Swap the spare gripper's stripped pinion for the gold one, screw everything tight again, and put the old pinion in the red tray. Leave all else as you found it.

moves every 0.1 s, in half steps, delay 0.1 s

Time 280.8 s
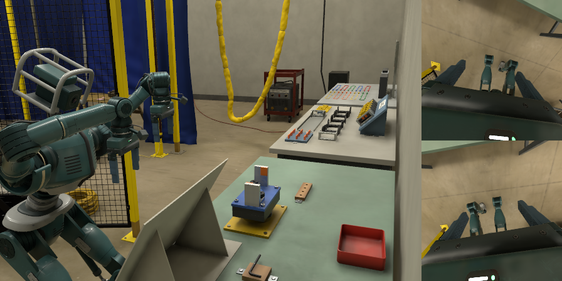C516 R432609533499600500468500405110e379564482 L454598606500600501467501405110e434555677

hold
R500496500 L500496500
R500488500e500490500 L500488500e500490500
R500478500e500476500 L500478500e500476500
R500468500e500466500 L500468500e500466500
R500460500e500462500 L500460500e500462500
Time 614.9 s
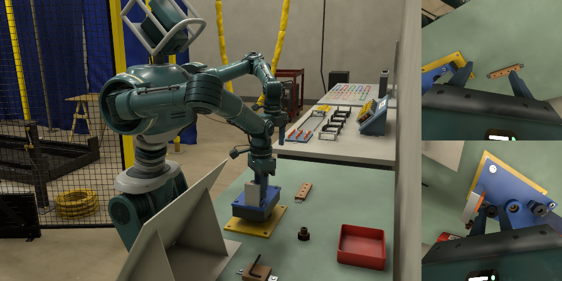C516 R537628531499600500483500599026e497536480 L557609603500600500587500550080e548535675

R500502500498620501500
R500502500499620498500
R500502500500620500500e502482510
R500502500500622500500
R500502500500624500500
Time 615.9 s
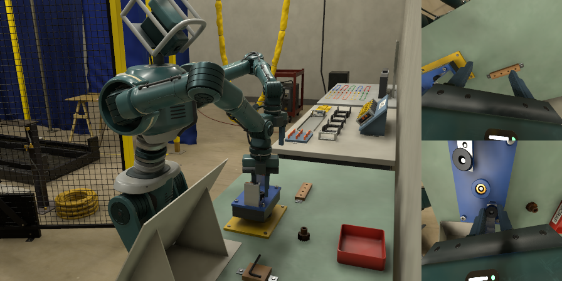C516 R537628531499600499599501486026e498530484 L557609603500600500587500550080e547535675

R500500500500500500510
R500500500500500500506
R500500500
hold
R500500500500492500500
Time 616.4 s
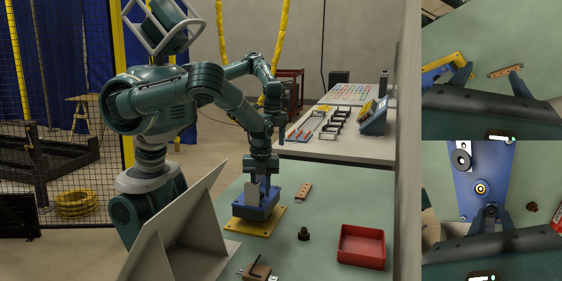C516 R537628531499600499599501486032e498530484 L557609603500600500587500550080e547535675

R500500500500450500500
R500500500500406500500
R500500500500386500500
R500500500500382500500e500512496
R500500500500380500500
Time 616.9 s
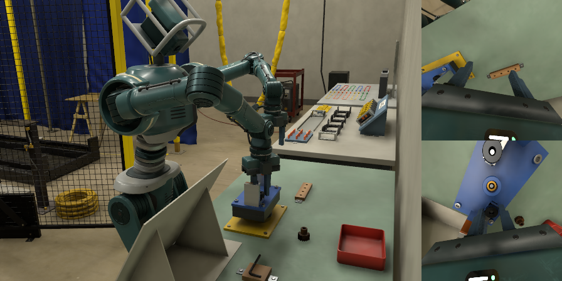C516 R537628531499600499594501533032e498533482 L557609603500600500587500550080e547535675

R500500500500380500500
R500500500500380500500
R500500500500380500500
R500500500500382500500e498506496
R500500500500382500500
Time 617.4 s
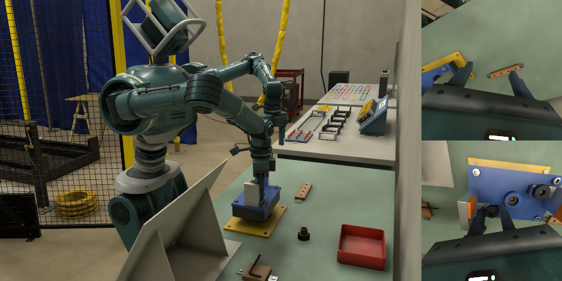C516 R537628531499600499500501600032e497536480 L557609603500600500587500550080e547535675

R500500500501380502500
R500500500501380502500
R502500499500382500500e497506495
R500500500500382500500
R500500500500380500500
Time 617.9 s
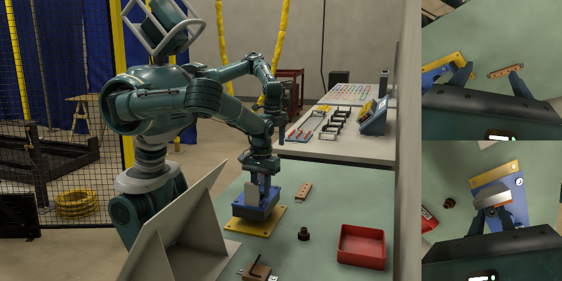C516 R537628531499600499410499544032e497539479 L557609603500600500587500550080e547535675

R500500500502380499500e499506498
R500500500501380502500
R500500500500382500500
R500500500500382500500
R500500500500380500500e499502498
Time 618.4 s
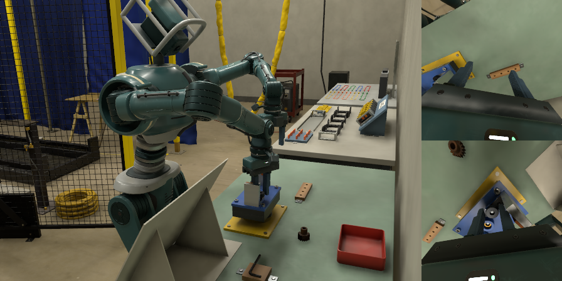C516 R537628531499600499422499438032e496541478 L557609603500600500587500550080e547535675

R500500500500380500500
R500500500500382500500
R500500500501382502500
R500500500500388500469e500502500
R500500500500430500500
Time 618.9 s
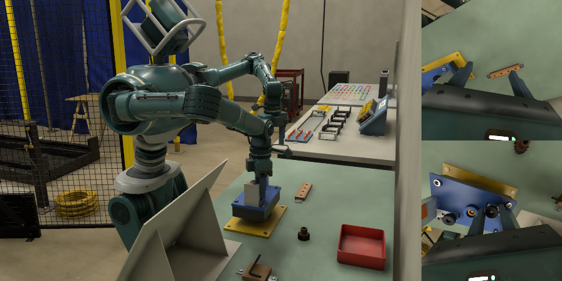C516 R537628531499600499522500403032e496542477 L557609603500600500587500550080e547535675

hold
R500500500500496500500
R500500500500506500500
R500500500500546500500
R500500500500588500500
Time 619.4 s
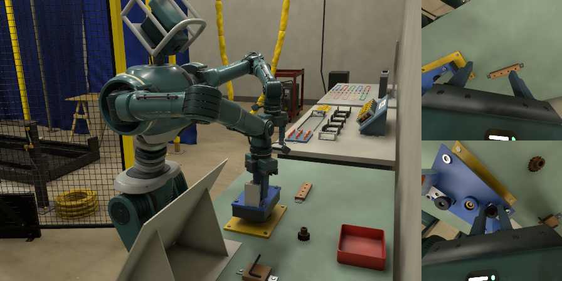C516 R537628531499600499549500413026e496542477 L557609603500600500587500550080e547535675

R500500500500610500500
R500500500500616500500e502490504
R500500500500616500500
R500500500500614500500
R500500500500616500500
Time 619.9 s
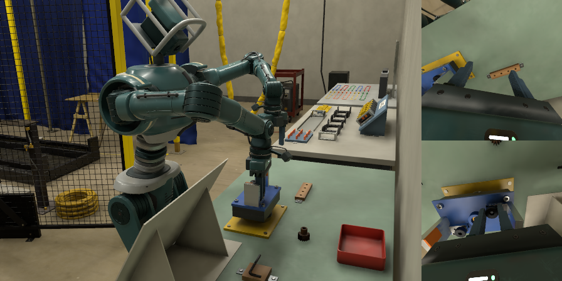C516 R537628531499600499459499409027e496541478 L557609603500600500587500550080e547535675

R501500502500616500500e502492504
R501500502500616500500
R501500502499616498500
R503500501499614498500e503490505
R502500499500616500500
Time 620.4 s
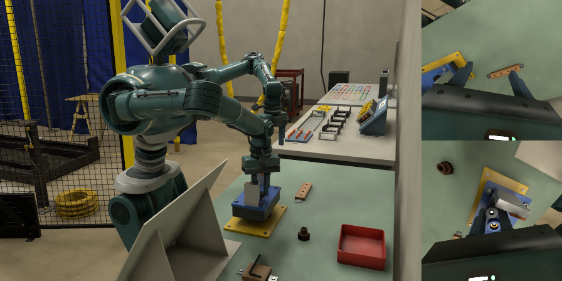C516 R537628531499600499400499492027e497540478 L557609603500600500587500550080e547535675

R502500499500616500500
R502500499499616498500
R502500499499616498500e503490507
R502500499500614500500
R500500500500616500500
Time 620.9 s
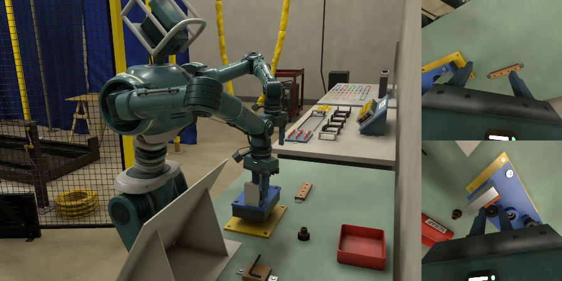C516 R537628531499600499444500583027e497538479 L557609603500600500587500550080e548535675

R500500500500616500500e501484506
R500500500500616500500
R500500500498616501500
R498500501498614501500
R498500501500616500500
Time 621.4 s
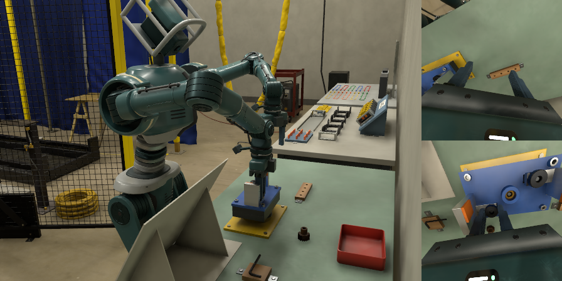C516 R537628531499600499545501589027e498535481 L557609603500600500587500550080e547535675

R501500502500616500500
R502500499500608500500e503482512
R502500499500568500500
R501500502500524500500
R501500502500508500500
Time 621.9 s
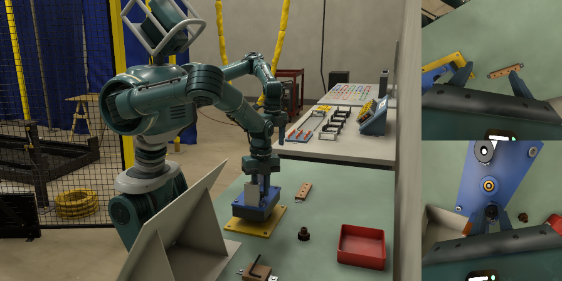C516 R537628531499600499598501519026e498531483 L557609603500600500587500550080e547535675

hold
hold
R501500502500502500510
R501500502500502500506
hold
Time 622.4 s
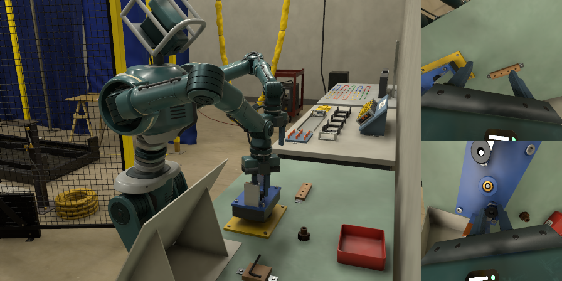C516 R537628531499600499599501517025e498531483 L557609603500600500587500550080e547535675

hold
R499496498
R499466498
R502434499500496500500
R505418497499482498500
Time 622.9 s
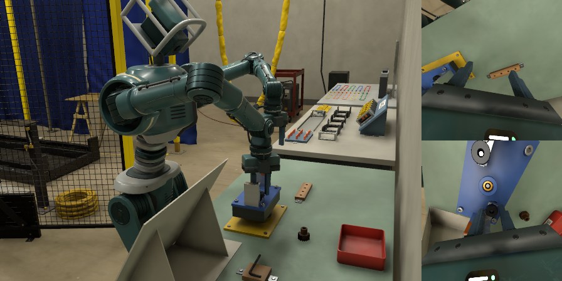C516 R537625531499600499599501516031e497530483 L558609603500600500587500550080e547535675

R510422493499462498503
R516452488496432497500
R523486483494410496500
R526504479494400496500
R528504480494396496500
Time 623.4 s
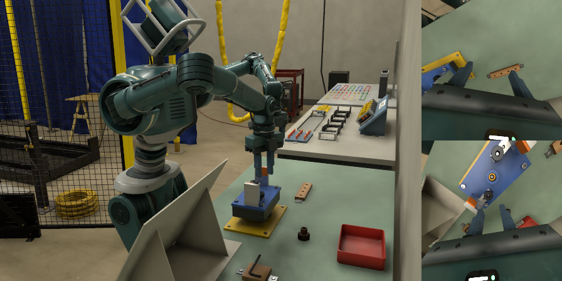C516 R541610528502600497580500560034e493525480 L557609603500600500587500550080e547535675

R526504481491396495500
R526504481489398496500e500510496
R526504481488398497500e501508497
R526502481488396497500e500510496
R526502481486396498500e500510496
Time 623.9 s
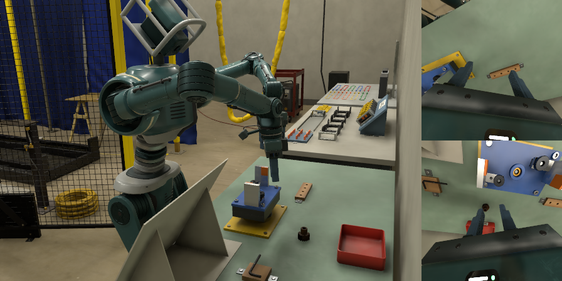C516 R548611523508600494496506600034e493529478 L557609603500600500587500550080e547535675

R526502481484398499500e501510497
R526504481483398501500e501510497
R526504481483398501500e501510497
R526502481480400500500e502506499
R526502481478400501500
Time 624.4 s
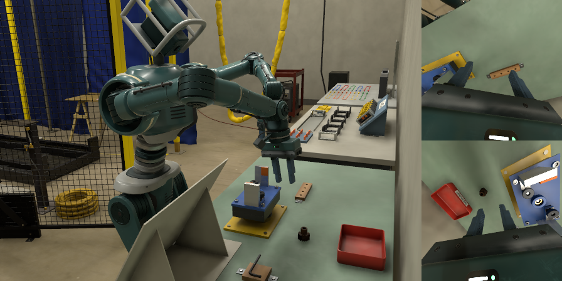C516 R555612518515599492416517552034e493532477 L557609603500600500587500550080e547535675

R526502481477398502500
R526504481477398502500
R526502481476400505500
R525504482474400506500
R525514482473400504500e504504503
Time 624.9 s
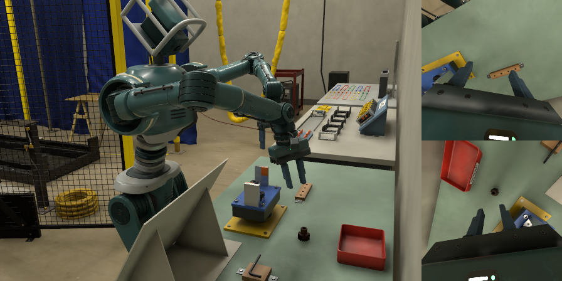C516 R562613513521597489407516468034e494534477 L557609603500600500587500550080e547535675

R525530482473408504500
R518566487481436502500
R508602494490468502500
R503604496496488502500
R501584502
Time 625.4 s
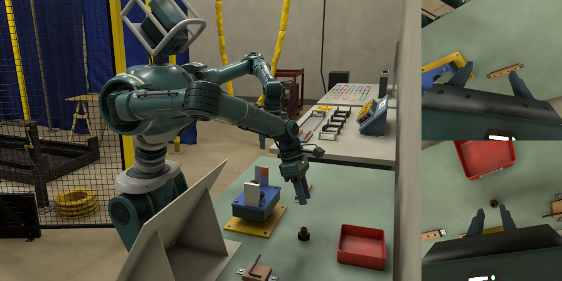C516 R568627508526596487457499410034e497542478 L557609603500600500587500550080e547535675

R499546503
R498514501
hold
hold
R501524497
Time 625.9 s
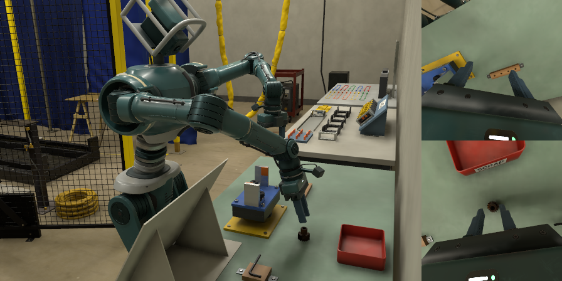C516 R568638509526596487458499409034e499549480 L557609603500600500587500550080e547535675

R501546497
R500548500
R500536500
R500520500
hold
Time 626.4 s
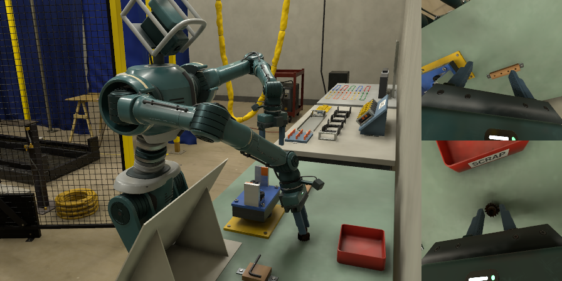C516 R568648508525596487458499409034e500555481 L557609603500600500587500550080e547535675

hold
R500500500500500500466
hold
hold
hold
hold
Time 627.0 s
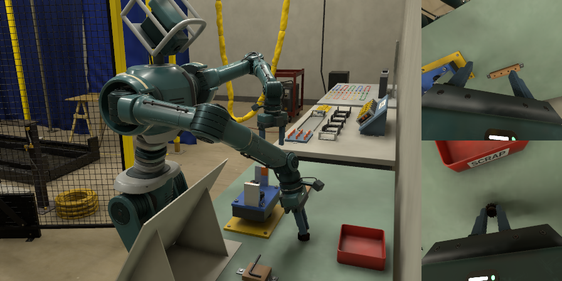C516 R568648508526596487458499409020e500555482 L557609603500600500587500550080e547535675

hold
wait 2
R498468501
R502436499
R518414487500496500500
R537414474500492500500
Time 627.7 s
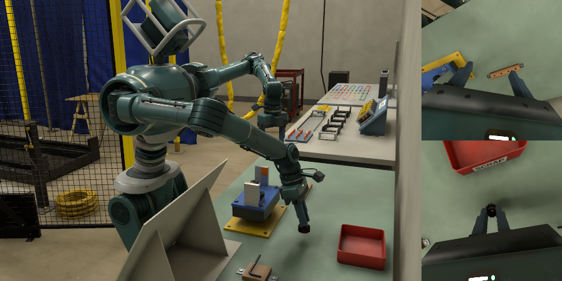C516 R568639508526596487458499409019e499551480 L557609603500600500587500550080e547535675

R564440457500488500500
R581474447500486500500
R573506453499486498500
R550520466499490498500
R525516482
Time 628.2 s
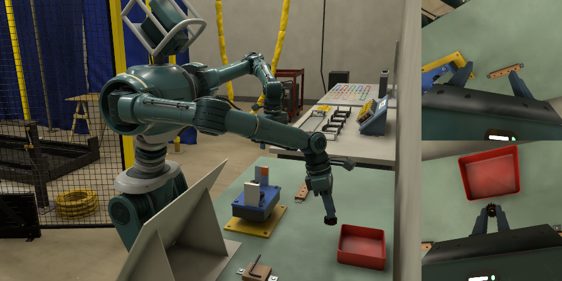C516 R585630496527596490469499405019e501551483 L558609603500600500587500550080e547535675

hold
hold
hold
B501500500
B509500500
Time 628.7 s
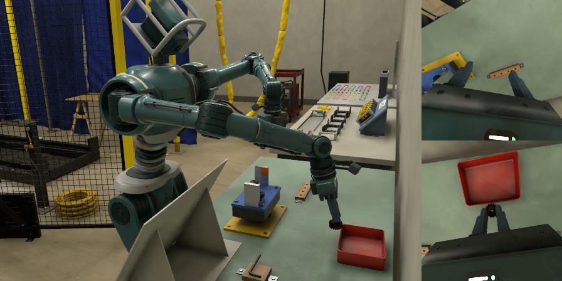C516 R587631495527596490470499405019e503554486 L557609603500600500587500550080e547535675

B523500500
B534500500
B535500500
B524500500
hold
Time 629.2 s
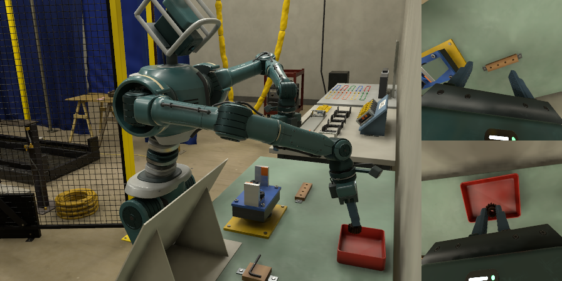C516 R600632489527596491470499405019e514554480 L571610597500600500587500550080e559535670

hold
hold
R502500499
hold
hold
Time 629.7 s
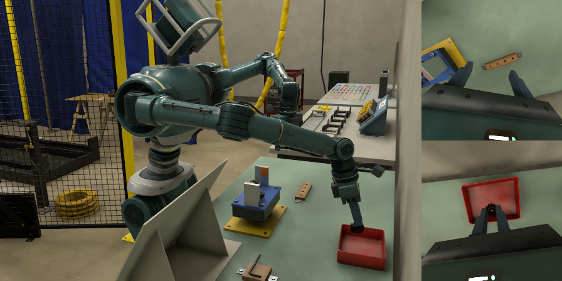C516 R600632489527596490470499405019e516554480 L571609597500600500587500550080e560535669

hold
R500526500
R500554500
R499564503
R500554500
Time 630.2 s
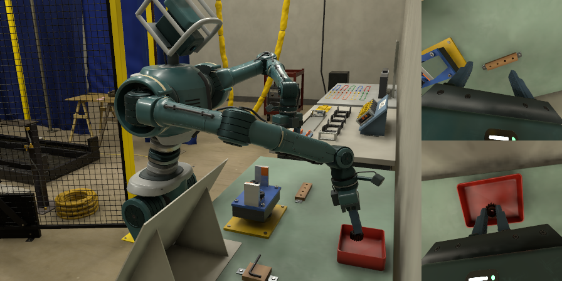C516 R600639489527596491470499405019e517558481 L571609597500600500587500550080e561535669

R500540500
R500526500
R500512500
hold
R498502501
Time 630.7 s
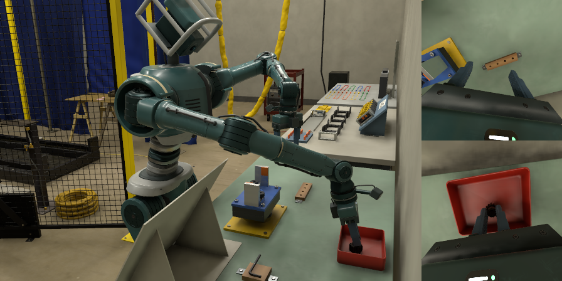C516 R600647489527596490470499405019e517564484 L571609597500600500587500550080e561535669

hold
R500502500500500500515
hold
R500502500
hold
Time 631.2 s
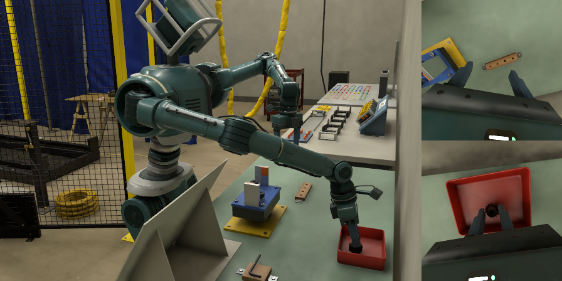C516 R600647489527596490470499405034e517564484 L571609597500600500587500550080e561535669

R500494500
R500466500
R496436497
R481414491502500504500
R457410484503500507540
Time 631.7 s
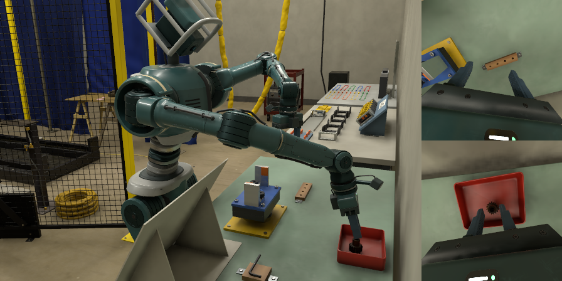C516 R599638489527596490470499405034e516560481 L571609597500600500587500550080e561535669

R428426474503500512540
R404446465504500518540
R393458459506500522533
R391460460507500521500e428460441
R391462460507500519500
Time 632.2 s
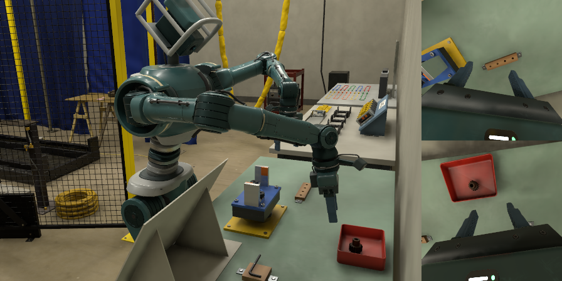C516 R577621481514599494470499405069e503545464 L571609597500600500587500550080e561535669

R394462461505500520500
R407466466506500517500
R426474475505500515500
R458486486
R487496495
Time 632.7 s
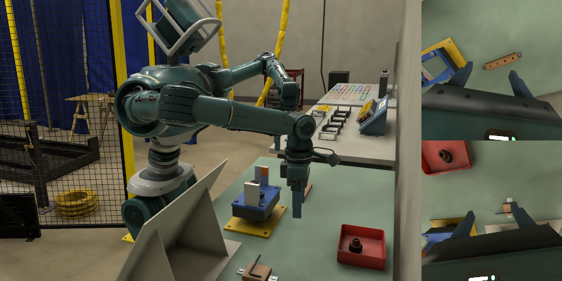C516 R554612473501600499470499405080e484538453 L570609597500600500587500550080e561535669

hold
hold
hold
hold
hold
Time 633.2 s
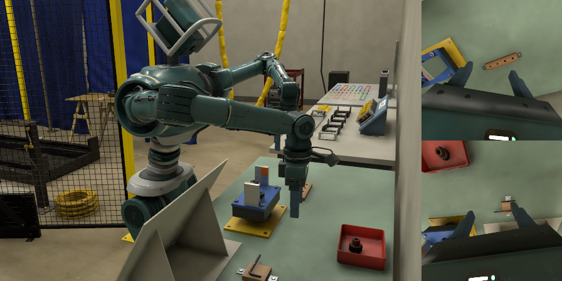C516 R552612472500600499470499405080e483538452 L571609597500600500587500550080e561535669

hold
hold
hold
hold
hold
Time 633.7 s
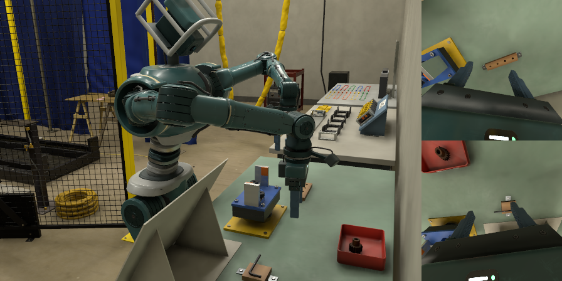C516 R552612472499600499470499405080e483538452 L571609597500600500587500550080e561535669

done
